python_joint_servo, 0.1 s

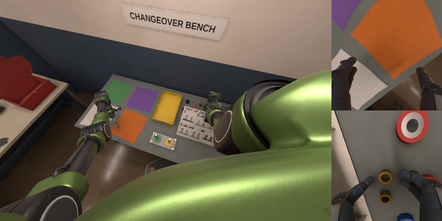R joints 46 29 38 -1 -107 -2, 388 -541 31, 0 0 -100, 72 -69 0, 57, tips 0 -38 145, 12 36 146, -12 36 146. L joints 0 39 37 0 -116 0, 600 220 124, 0 0 -100, -100 0 0, 126, tips 0 75 145, 12 -74 147, -12 -74 147. Torso joints 845. Base. Head -22 62. Camera 95 -26 981, 43 -17 -88, -37 -93 0
right.servo_j([0.801, 0.501, 0.662, -0.025, -1.859, -0.037])
right.gripper.move(0.057)
right.move_thumb(0.000, -0.038, 0.145)
right.move_index(0.012, 0.036, 0.146)
right.move_middle(-0.012, 0.036, 0.146)
left.servo_j([0.000, 0.681, 0.642, 0.000, -2.020, 0.000])
left.gripper.move(0.126)
left.move_thumb(0.000, 0.075, 0.145)
left.move_index(0.012, -0.074, 0.147)
left.move_middle(-0.012, -0.074, 0.147)
torso.move(0.845)
base.move(0.000, 0.000, 0.000)
head.move(-0.383, 1.083)

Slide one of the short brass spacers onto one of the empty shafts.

right.servo_j([0.804, 0.508, 0.615, -0.019, -1.816, -0.042])
